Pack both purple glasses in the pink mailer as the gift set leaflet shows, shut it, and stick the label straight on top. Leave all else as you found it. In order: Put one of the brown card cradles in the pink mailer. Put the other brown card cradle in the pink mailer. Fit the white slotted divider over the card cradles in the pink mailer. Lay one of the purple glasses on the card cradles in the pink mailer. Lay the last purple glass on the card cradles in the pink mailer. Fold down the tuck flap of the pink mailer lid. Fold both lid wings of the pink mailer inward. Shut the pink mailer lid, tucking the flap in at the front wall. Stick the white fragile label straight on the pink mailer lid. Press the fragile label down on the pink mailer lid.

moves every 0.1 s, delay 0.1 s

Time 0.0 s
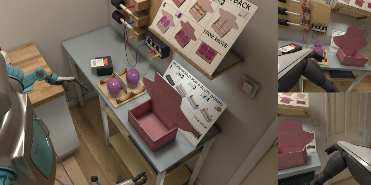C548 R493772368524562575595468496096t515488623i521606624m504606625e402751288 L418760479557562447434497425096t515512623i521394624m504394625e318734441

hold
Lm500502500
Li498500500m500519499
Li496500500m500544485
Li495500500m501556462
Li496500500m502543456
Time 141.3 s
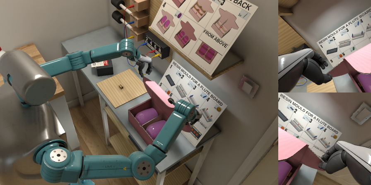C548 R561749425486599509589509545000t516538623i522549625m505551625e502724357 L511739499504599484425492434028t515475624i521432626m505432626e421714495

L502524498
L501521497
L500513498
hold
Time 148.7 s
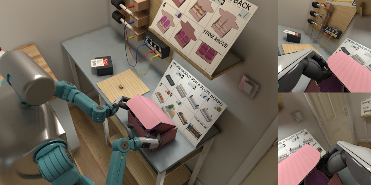C548 R525769421540542581588507453008t518530624i521554627m504552624e466767326 L495769466591542506510493401009t517468624i522442626m504444625e401759483

Rt498496500i500519496m500510501 Lt499503500i499490498
Rt499501501i500511499 Li499496499m500497500
R500500500t500504500i500498501 Li500502500
Ri500493502 Li500504501
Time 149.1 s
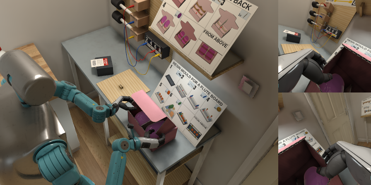C548 R525769421540542582588507454032t515523624i521575623m504566625e466767326 L495769466591542506510493401028t516474624i521429624m504433625e401759483

Rt500502500i500492502
hold
hold
R500500499 L499500500i500502500
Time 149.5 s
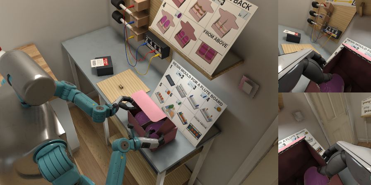C548 R525769421540542582588507454026t516526624i521568625m504566625e466767326 L495769466591542506510493401026t516473624i521432625m504433625e401759483

R498498495 L495499501
R495496490 L489497501e491505501
R488494487 L484495496e487510497
R484493485 L481493491e485513492
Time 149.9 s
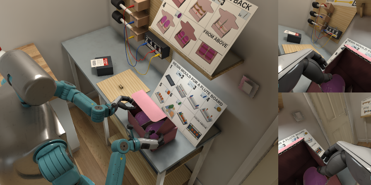C548 R524768420540542582588507454025t516526625i521567626m504566625e465766324 L494768466591542506510493401025t516473625i521434625m504433625e399759484

R492494477 L478493500i500499500e478515494
R505496471499499500500t499498500i500502500m500503500 L476493512501501500500t499502500i500497500m500498500e471514501
R511498479496494500500t499492500i500508500m500509500 L478486517503505503500t499508500i500491500m500492500e474504514
R510499491493488499500t500487500i500513500m500514500 L482477514505510506500t500513500i500487500m500487500e484492524
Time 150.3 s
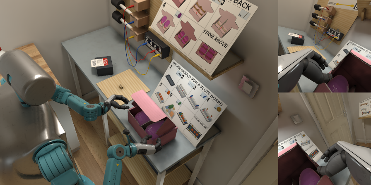C548 R521766410539543582589506454026t515526625i521567626m504567625e464762314 L484765466590542505509493401026t516474625i521433625m504432625e390765482

R508498498490486499500t500483500i500517500m500517501 L488472509506512508500t500511500i500489500e495485526
R506499500489485500500t500482500i500518500m500518501 L494470504507513510500e503482523
R505499501489484501500t500482500i500518500m500517500 L499471501507514510500e509480520
R505499501489484501500 L502472499507514510500e512479518
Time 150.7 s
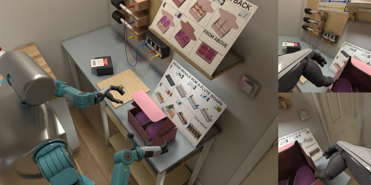C548 R524765408526551582595501469055t515512625i521582626m504582626e472750306 L478756470586550496496500400049t515485625i521421625m504421625e387760492

R505499501489485500500 L505473498507514510500e516479515
R507499501489485500500 L508474497506514510500e519477512
R507499502489484500500 L511476496506513511500e521476509
R508498503490484499500 L514477495507513511500e523475506
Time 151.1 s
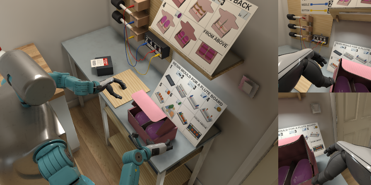C548 R525766408506566575600498494084t515497625i521597626m504596625e479739303 L479744469574565484472509404051t515486625i521420625m504420625e393751498

R509498505490484499500 L518480494506513511500e524475503
R511499507490484499500 L520482493506513511500e525475501
R513500510490484499500 L523484492506513511500e527474497
R514501512490484499500 L526486491506512511500e527474494
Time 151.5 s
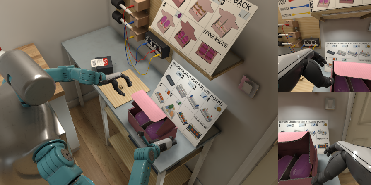C548 R529766410490576564598498518085t515497625i521597626m504596625e486732305 L486735466558578478452511413051t515486625i521420625m504419625e403740500

R516501515490484499500 L529489490506512511500
R518501518490484498500 L530493488506512512500e526470490
R519502519491486499500 L532498486506512512500e525466490
R517502518492489499500 L534501486506512511500e525469484
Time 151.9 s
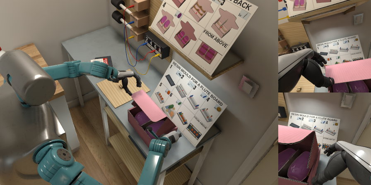C548 R534766415479584550593500538085t515497625i521597626m504596625e493731316 L496731462542588477438509422051t515486625i521420625m504419625e415728496

R510501512495494499500 L533506484506512511500e524477478
L531509481506512511500
R501500500500500500500 L525511481506511508500
L519511483505510506500e513488481
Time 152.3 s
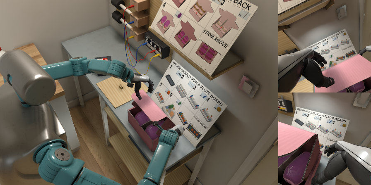C548 R539767421474588539587504550085t515497625i521597626m504596625e496731325 L510733455519596480422502437051t515486625i521420625m504419625e426717487

L510508490e507492490
L504502497501502501500
hold
hold
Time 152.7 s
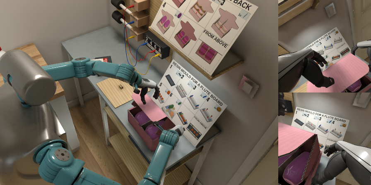C548 R540767420474588539587504550085t515497625i521597626m504596625e497731325 L515736450511598483416500445051t515486625i521420625m504419625e430713482

hold
hold
L500501501
hold
L500501500
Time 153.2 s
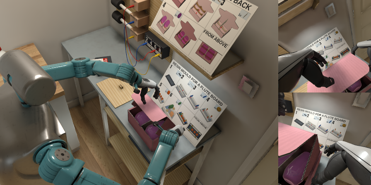C548 R540767420474588539587504550085t515497625i521597626m504596625e497731325 L515736451511598483416500445051t515486625i521420625m504419625e430713482

hold
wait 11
R498505502
R497510505 L500502500
R496513507 L502509499e499500501
